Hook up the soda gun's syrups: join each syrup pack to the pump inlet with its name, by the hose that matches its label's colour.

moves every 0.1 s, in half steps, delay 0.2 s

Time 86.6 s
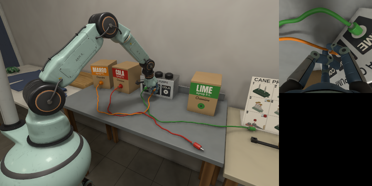C526 R523616492517594530545466582018t500528601i510505647m489505648e463503427

R508494517t500500499i494502497m511501495
R510496520i491505498m512504496
R511496522i489510499m514508496
R511498522
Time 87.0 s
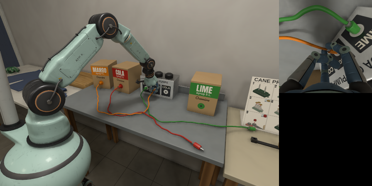C526 R523615494517594530546466582017t500528603i511502646m490502646e463503428

R511498522
R511498522t500500501i494511501m503512502
Ri492517501m504519503
Ri494518502m501521504
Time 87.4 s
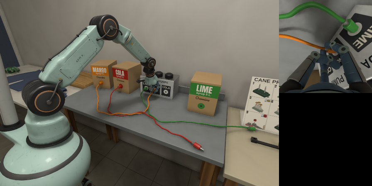C526 R524614496516594529546467583017t500528601i511498646m490497645e464505429

Ri496519503m500522505
R508500514i497520503m499522505
R504500505t500500499i498521502m499522504
R498498494
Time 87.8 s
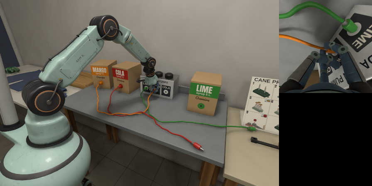C526 R524614496516594529546467583018t500528602i510498646m488498646e464505429

R497498490
R496498491i498497498m507497496
R498496494t500500501i495490497m510492494
Ri493483494m510492494
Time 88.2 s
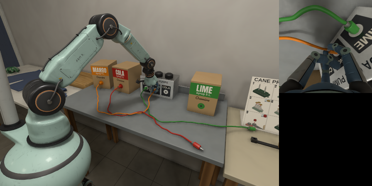C526 R523615494516594529546466582024t500528601i511511648m486511650e463503428

Ri492484494
Ri493490495m508496496
Ri498501499m508496495
Ri500506501
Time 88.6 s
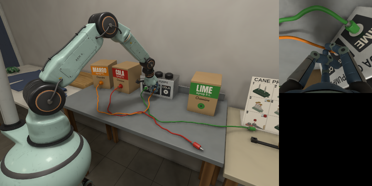C526 R523614494517594530545466582016t500528602i509499646m490506647e463502428

Rt500500499i507511501m500500497
Rm497501498
Rm493501499
Rm495502501
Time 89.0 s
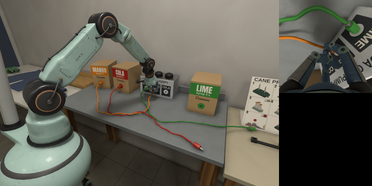C526 R523615493517594530545466582016t500528602i509499645m490507646e463502427

Rt500500501m497501502
Rm500501502
hold
hold
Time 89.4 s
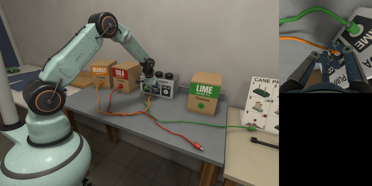C526 R523615493517594530545466582026t500528602i515508646m485508647e463502427

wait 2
R498490494
R496476488500502500500
R497464472501508502500
R503458458501516502500
R511462442500526500500
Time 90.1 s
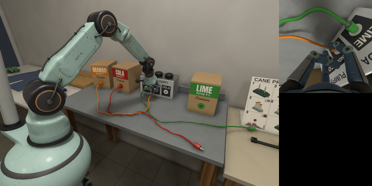C526 R523612492517594530546466582025t500528602i515508646m485508647e462500426

R517470432500532500500
R519476428500536500500
R520480427498538501500
R520484427498538501500
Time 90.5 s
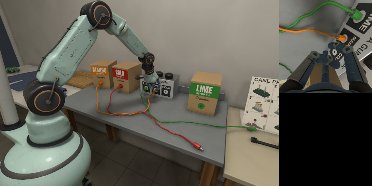C526 R524605482521594528557465574025t500528602i515508646m485508647e459492419

R522486429500538500500
R523490430500538500500
R523490430498538501500
R522492429498538501500
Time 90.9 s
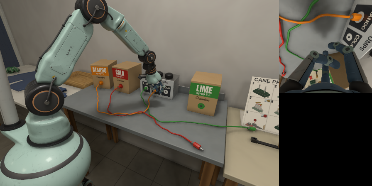C526 R530600464528594520578465552025t500528602i515508646m485508647e457487413

R523494430500536500500
R523496430500536500500
R524496429499538498500
R524498429497538500500
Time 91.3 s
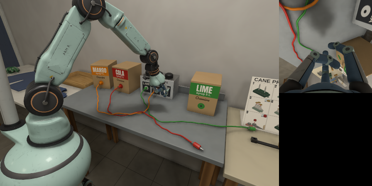C526 R535599448532594511590466528025t500528602i515508646m485508647e456485408

R524500429498538501500
R526500431500538500500
R526500428500538500500
R524502429500538500500
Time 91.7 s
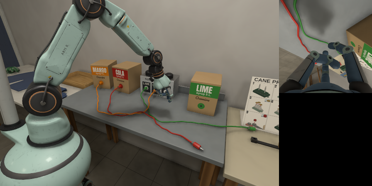C526 R539598434534594502594466505025t500528602i515508646m485508647e458484404

R524504429498538501500
R527506430498538501500
R529508428500538500500
R527510430499538498500
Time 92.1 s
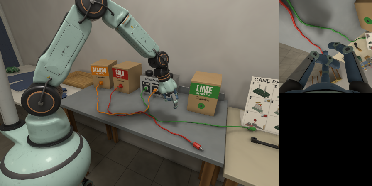C526 R545598416533594491591466475025t500528602i515508646m485508647e461485400

R526512428499538498500
R529514428500538500500
R529516428500538500500
R528518431500536500500
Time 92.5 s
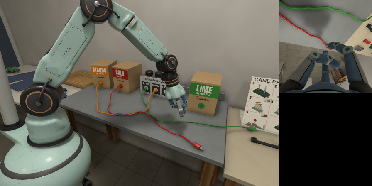C526 R551600401529594482580466450025t500528602i515508646m485508647e467488397

R525518436498534501500
R516514455497524500500
R510508473499514498500
R505504486
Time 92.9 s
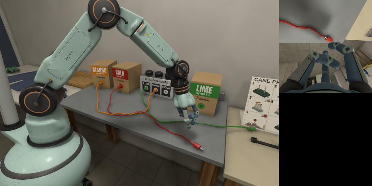C526 R557604385522594475563467430025t500528602i515508646m485508647e475493393

R502502493500502500500
R502500499500502500500
R502500499
hold
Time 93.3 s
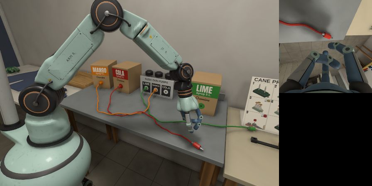C526 R559606381521594473558466426025t500528602i515508646m485508647e477494391

hold
hold
R500516503
R501536504
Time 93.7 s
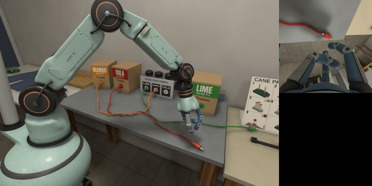C526 R559606381521594473558466426025t500528602i515508646m485508647e477494391

R502560509500502500500
R503574510
R502570509
R501558504
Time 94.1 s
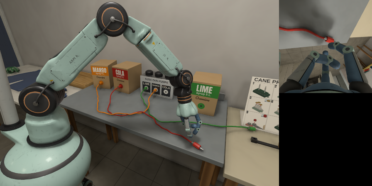C526 R559613382521594473557466425025t500528602i515508646m485508647e480498392

R503538498
R504522492
R507508492
R504502495
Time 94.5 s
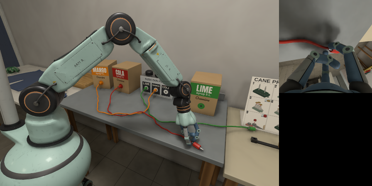C526 R560626383521594473557466425025t500528603i515508646m485508647e486505394

R502500496
Rm499501499
hold
hold
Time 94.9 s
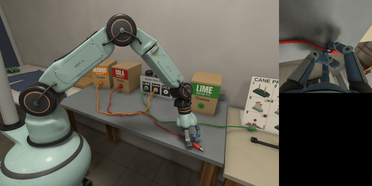C526 R561627381521594473557466425025t500528602i515508646m485508647e487506393

hold
Rm500500501
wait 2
R500502500
hold
Rm501499500
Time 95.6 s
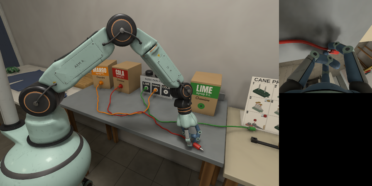C526 R561627381521594473557466425026t500528602i515508646m484509647e487506393

hold
Rm501498499
Ri494497500m503497499
Rm507495500
Ri494497500m506496501
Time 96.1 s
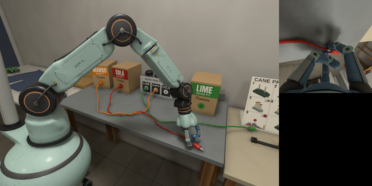C526 R561627381521594473557466425026t500528602i515508646m485509647e487506393

Ri493496500
Ri492497499
Ri490497498
Ri488497496
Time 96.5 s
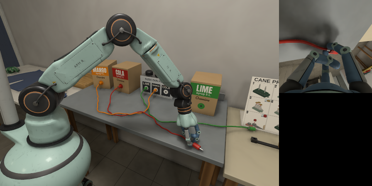C526 R560626381521594473557466425020t500528602i512506648m488506648e487506393

Rt500500499i487497493
Ri490499494m505498498
Ri493500496
Rt500500501i495501496
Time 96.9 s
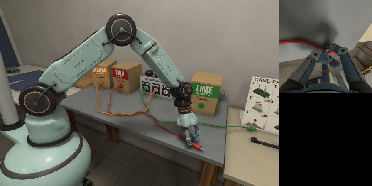C526 R561626382521594473557465425019t500528602i509505649m487506649e486506393

Ri495502496
hold
Rt500500498i492500496
Rt500500497i490498496
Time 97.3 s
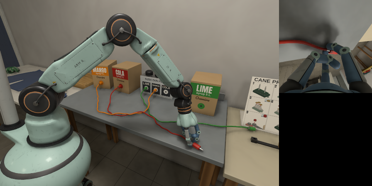C526 R561626381521594473557465425020t500528603i510506647m488506648e486506393

Ri489496496
R501500502i489496497
R500490503500498500500i490496497
R496476511500492500500t500500501i490495496
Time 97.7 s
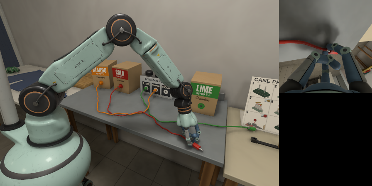C526 R561626381521594473557466425020t500528600i510506647m487506648e486506393

R492464523500484500500t500500502
R489464538500476500500t500500502i492496495
R486470548500468500500t500500502i493498495
R484476552500464500500i495500496
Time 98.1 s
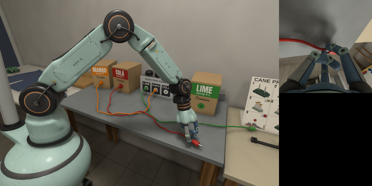C526 R560621384523594474562466429019t500528601i507504647m485504649e484503394

R485476554500462500500t500500498i497502497
R485478554500462500500
R485480554501462502500
R488482554501464502500
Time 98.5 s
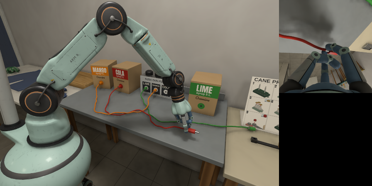C526 R557616394528594480576465445019t500528602i508504646m485504649e477497397

R487484552500464500500
R487484552502464499500
R487484552502462499500
R487486552500462500500
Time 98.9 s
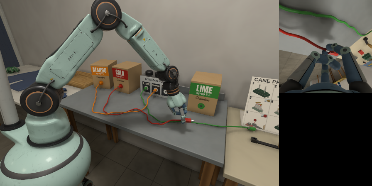C526 R554612406532594488589466468020t500528600i509506646m486505649e472493399

R488486554500462500500
R490488553500464500500
R488488551500464500500
R488488554500462500500
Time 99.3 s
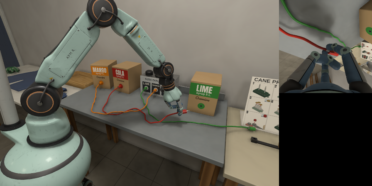C526 R551608420535594499594465498020t500528600i509506646m486505649e469491402

R490488553500462500500
R490490553500462500500
R490490553500462500500
R490490553500462500500
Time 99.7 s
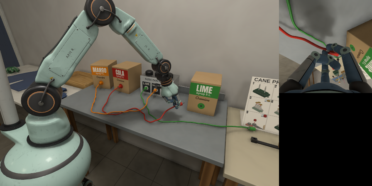C526 R549606432533594509591465525020t500528600i509505646m486506649e467490404

R491492552500462500500
R491494554501462502500
R492496553501464502500
R491498554500464500500
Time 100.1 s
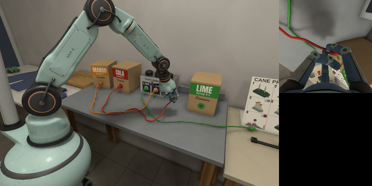C526 R546604443529594518580466549020t500528600i509505646m486506649e466490406

R491498554500462500500
R492498553500464500500
R493500550500464500500
R494500539500472500500
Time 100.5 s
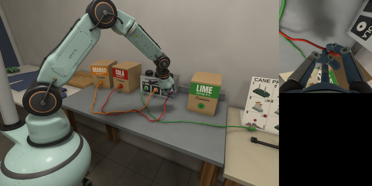C526 R544603456523594525563466570020t500528600i509505646m486506649e467493409

R496502525500482500500
R498500514502490499500
R499500506
R500500503
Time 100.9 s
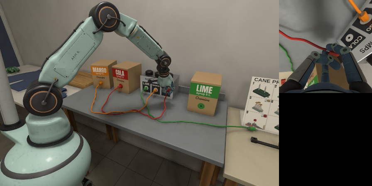C526 R543603465517594529547466581020t500528600i509505646m486506649e469496412

R500500503500498500500
hold
hold
hold
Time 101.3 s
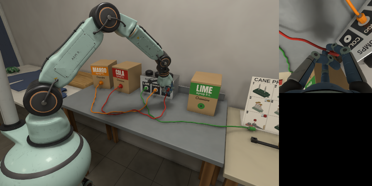C526 R543603466517594530545465582019t500528600i509505646m486506649e469496412

R495508506495500504500
R490516517492500506500
R484528529486500508500
R479536538480500510500
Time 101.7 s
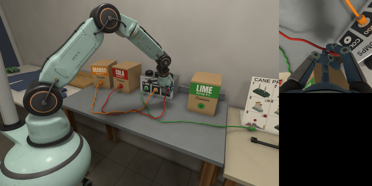C526 R542604466516594529545467583020t500528600i509505646m486506649e469497413

R478540541480500510500
R483536538484500509500
R491524524490500507500
R498512514
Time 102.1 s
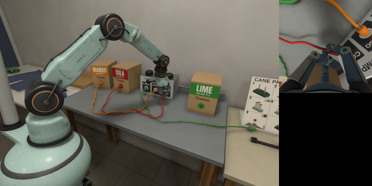C526 R538612474509598515547483587020t500528600i509505645m486506649e471504421

hold
hold
R500500500
hold
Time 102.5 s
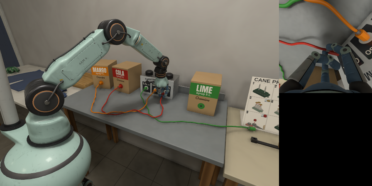C526 R537614477506599512547486587020t500528600i509505645m486506649e473509424

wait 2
R505502504
R512504509
R515506514
R515506516
R513502518
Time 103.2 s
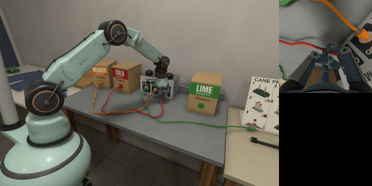C526 R538615477506599512547486587020t500528600i509505645m486506649e473511425

R509498516
R502498513
R498494511
R496492508505500496500
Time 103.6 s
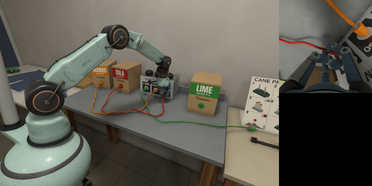C526 R541615481506599512547486587020t500528600i509505645m486506649e475515426

R495494506511500494500
R495496504517500490500
R498500501523500488500
R502500503522500489500
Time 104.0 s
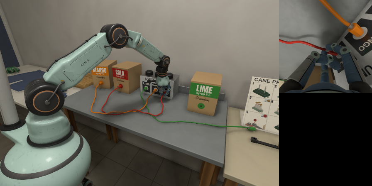C526 R540614483508599515547483587019t500528600i509504645m486504649e474513426

R506498508514500492500
R507498512
R505498514
R504500512
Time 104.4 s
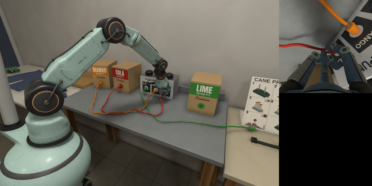C526 R540614484515595529545467583018t500528600i509503645m486502648e472507423

Ri500506504
Ri497510503
Rt500500501i496512503
Ri498514503
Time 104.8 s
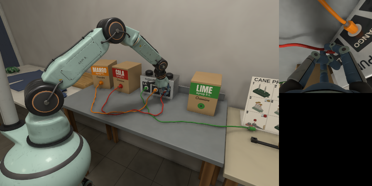C526 R541614485516594530545466583018t500528600i508499644m486498647e472508423

Rt500500502i499515504
Ri500516504
Ri498518502
R506500511i497519501
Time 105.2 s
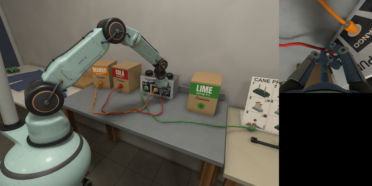C526 R541614485516594530545466583018t500528601i509502647m486501648e472508424

R509500516t500500499i497520499
R510500520i497519498
R512498523i497519498
R514498525t500500501
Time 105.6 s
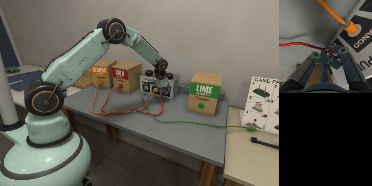C526 R541614485516594530545466583019t500528602i509503647m486501648e472509424

R514498522
R513498520
hold
hold
